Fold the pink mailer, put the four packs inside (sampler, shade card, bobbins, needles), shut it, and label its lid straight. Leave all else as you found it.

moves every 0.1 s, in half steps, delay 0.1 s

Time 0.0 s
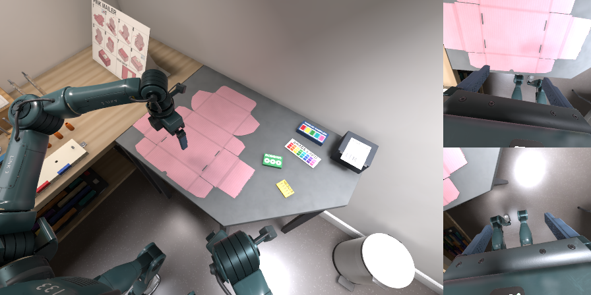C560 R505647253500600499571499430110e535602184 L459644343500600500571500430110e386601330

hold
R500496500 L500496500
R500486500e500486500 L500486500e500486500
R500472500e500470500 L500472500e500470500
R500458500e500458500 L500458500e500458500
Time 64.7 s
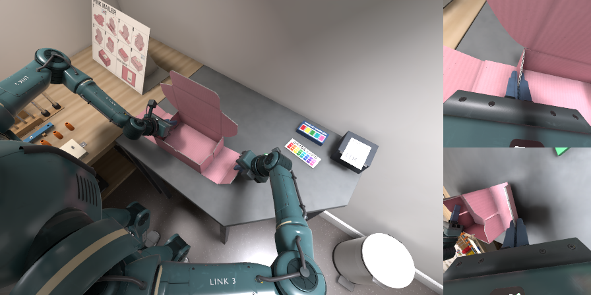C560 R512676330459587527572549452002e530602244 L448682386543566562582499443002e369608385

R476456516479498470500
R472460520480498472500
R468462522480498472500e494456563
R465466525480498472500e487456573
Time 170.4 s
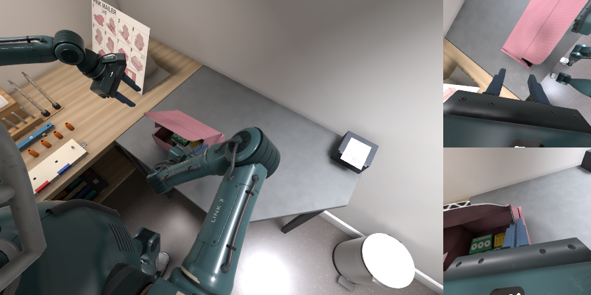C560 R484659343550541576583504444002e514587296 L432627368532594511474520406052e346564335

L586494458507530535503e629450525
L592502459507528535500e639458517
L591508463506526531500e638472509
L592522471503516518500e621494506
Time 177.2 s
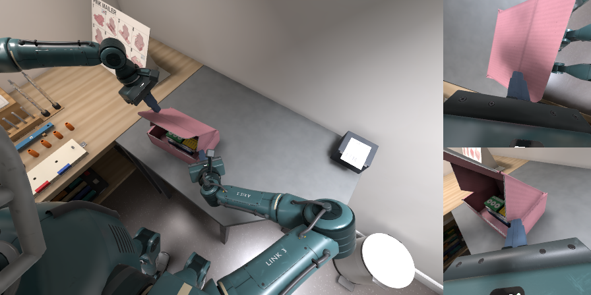C560 R480669341475547585596499529000e549602265 L441639366533593485451503413000e356576343

L423518510469502463500
L420528509472500458500
L418532507474500456500
L422530506476502458500
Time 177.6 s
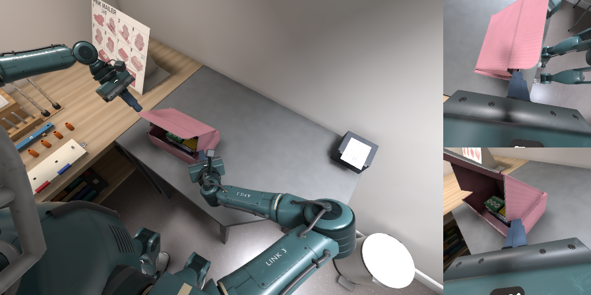C560 R480669341475547585596499529000e549602265 L426642367555577468450499413000e342585339

L452520505485502472500
L485508505
L500502502500500500500
L502502502
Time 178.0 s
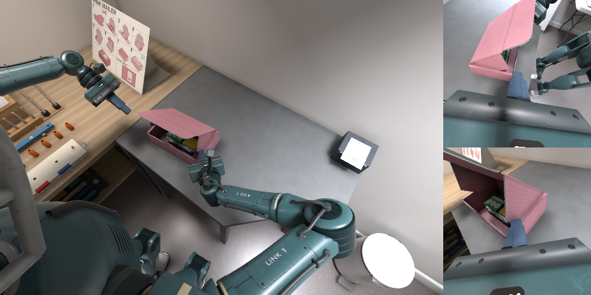C560 R480669341475547585596499529000e549602265 L417645368567564462450500413000e334593334

hold
hold
hold
L501504506
L501506506
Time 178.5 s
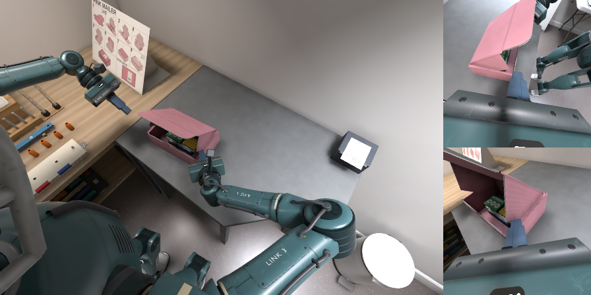C560 R480669341475547585596499529000e549602265 L417645368566564462450500413000e333593334

hold
hold
hold
L518514487489500484500
L536524473482500469500
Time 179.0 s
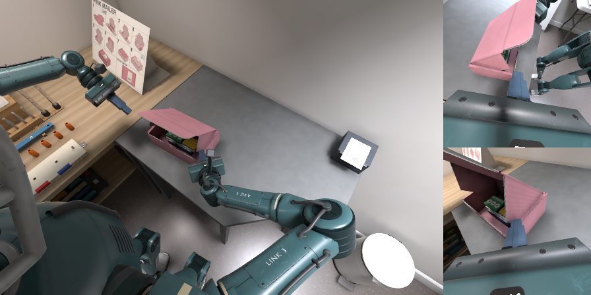C560 R480669341475547585596499529000e549602265 L418645368566564462450500413000e334593334

L541524470485500476500
L540512474494500491500e507524503
L544504476e509520504
L543502478
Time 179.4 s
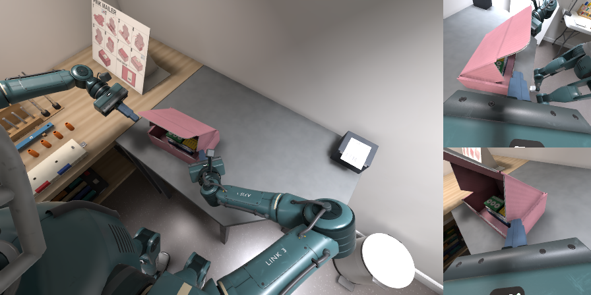C560 R480669341475547585596499529000e549601265 L426649361575550457450500413000e335600335

L539496483
L535490491
L525480505
L515474516
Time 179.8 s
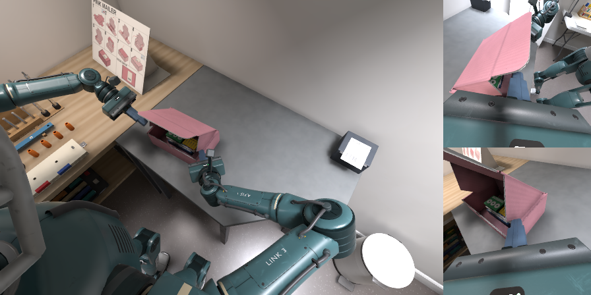C560 R480669341475547585596499529000e549601265 L435647358575550457450500413000e338600336

L510472521
L512474520
L507484515
hold
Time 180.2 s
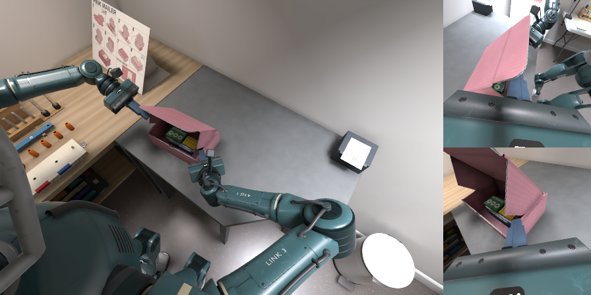C560 R480669341475547585596499529000e549601265 L437641361575550457450500413000e340599338

hold
hold
hold
R488514492492494499500
R482502489492490499500
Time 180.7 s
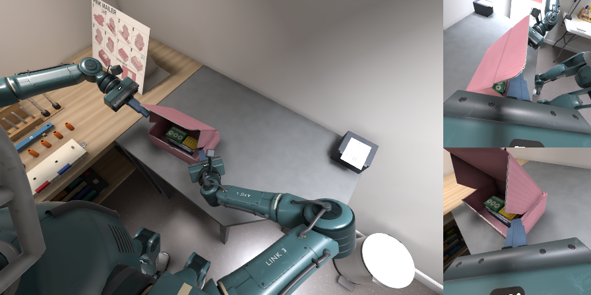C560 R479669341475547584596499529000e550601265 L437641362575550457450500413000e340599338

R481500506494490501500
R482504522
R487512527
R490520520
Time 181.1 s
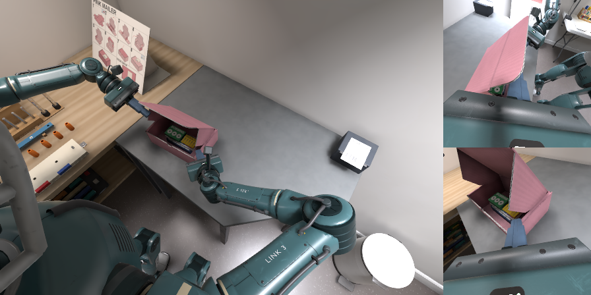C560 R476669342470549582594500535000e549600267 L437641362575550457450500413000e340599338

R496532511e488516514
R501544504
R502546502
hold
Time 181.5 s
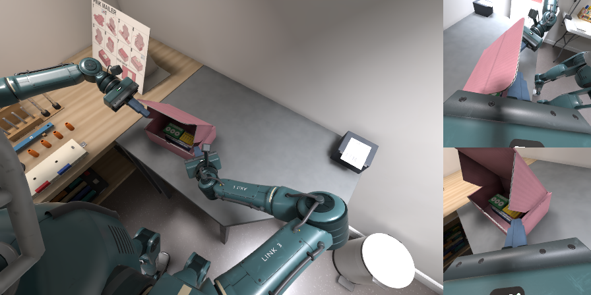C560 R475669345470546583594499535000e547602269 L437641361575550457450500413000e340599338

hold
R495544493
L497504507
L476508515
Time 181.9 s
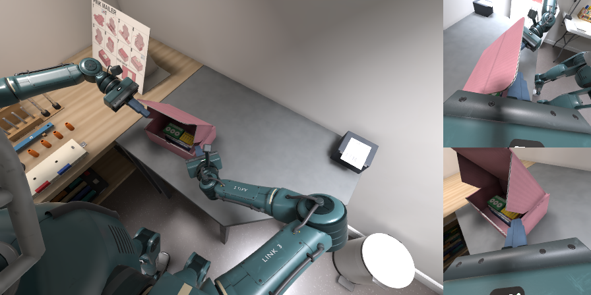C560 R476669346470545584594499534000e547603268 L437641361575550457450500413000e340599338

L453512523
L440514527
L444510527500498500510
L458500524506494509509
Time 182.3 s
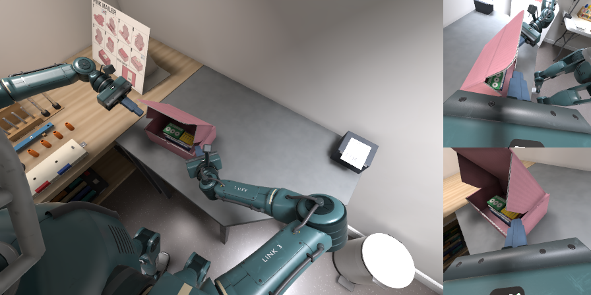C560 R476669346470545584594499534000e547603268 L428643364575550457450500413000e337600336

L473488521512488520518
L487474519518482529500
L495466517519478535524
L501460516521478537500e493452493
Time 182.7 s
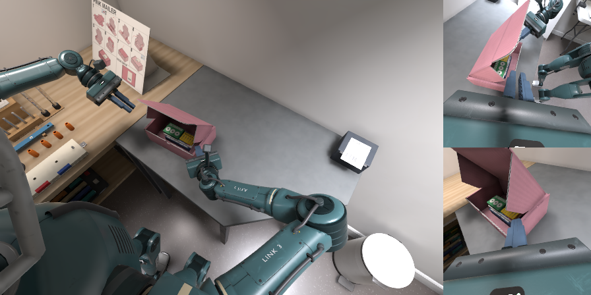C560 R476669346470545584594499534000e547603268 L422640368571563468457501410008e332596333

L503462514521478537536
L508466511523478536500
L516472507523480536533
L535476502521492539500
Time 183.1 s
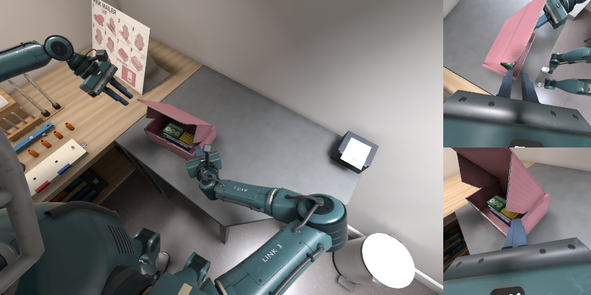C560 R476669346470545584594499534000e547603268 L422631370552585493473509404028e333585333

L555480492519508539519
L574488482517518539500e604446546
L583496476517520539504e619444541
L589504477517520539500e630452533
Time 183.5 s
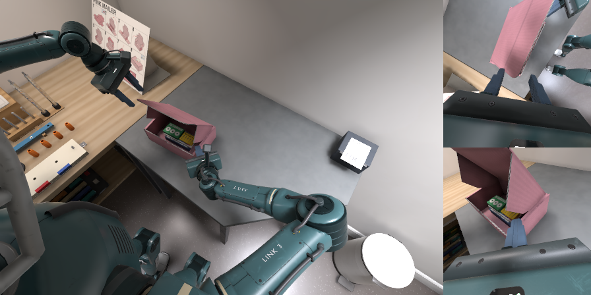C560 R476669346470545584594498534000e547603268 L435626367526596505464514408055e353574342

L590510479517520536500e632464522
L592524483508512521500e621486514
L589536488e597504508
L563540490500502500500
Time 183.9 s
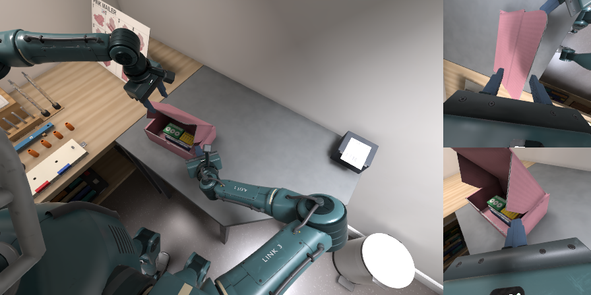C560 R476669346470545584594499534000e547603268 L454629362506599512451514414055e379570346

L533534490
L511520496
hold
hold
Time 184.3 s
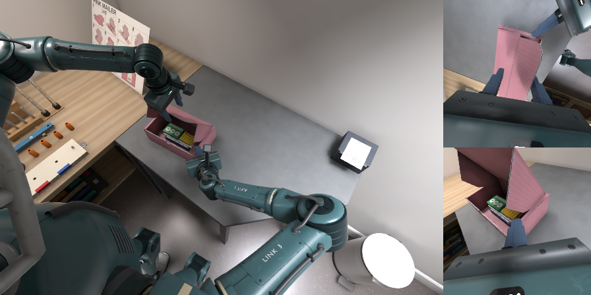C560 R476669346470545584594499534000e547603268 L460634360507599512450514414055e383572346

hold
hold
hold
L499504506
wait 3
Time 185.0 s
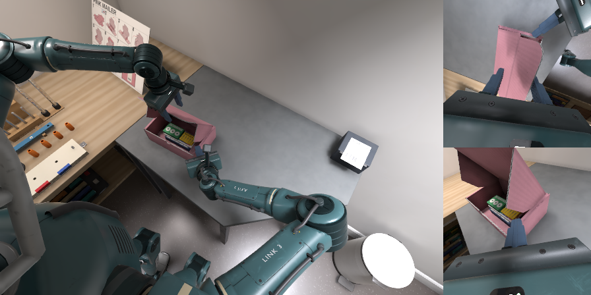C560 R476669346470545584594499534000e547603268 L460634360507599512450514414055e382572346

R495530495
R497514494
R500500498489498498500
R500488502
R496484503
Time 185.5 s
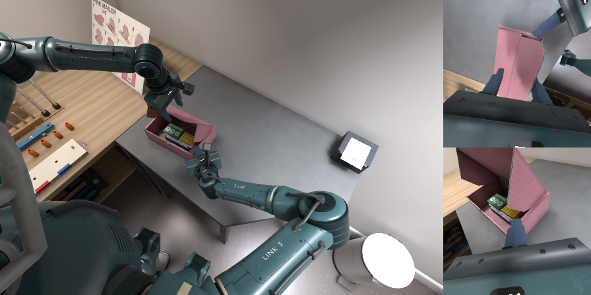C560 R476669345470549582594500535000e547599269 L460635360507599512451514414055e382572346

R492492501e494482511
R489500506
R486504513
R483504515 L500502500
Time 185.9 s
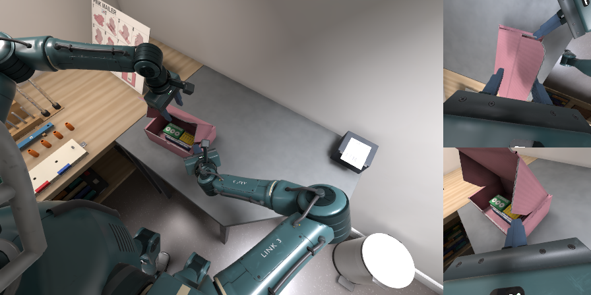C560 R474667347470550581594500535000e545597272 L460634360507599512451514414055e382572346

R483504515
R490506512
R499508508
R503516504
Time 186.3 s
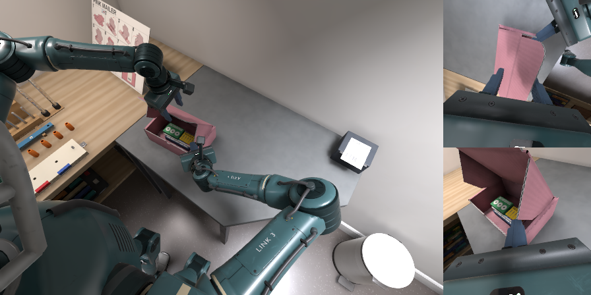C560 R471668349470550581594500535000e543598274 L460635360507599512451514414055e382572346

R500522502
R500526500
R500526500
R502524498
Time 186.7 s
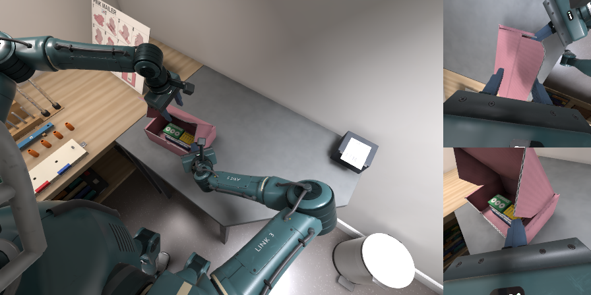C560 R471671350470549581594500535000e543601274 L460634360507599512451514414055e382572346

hold
hold
hold
hold
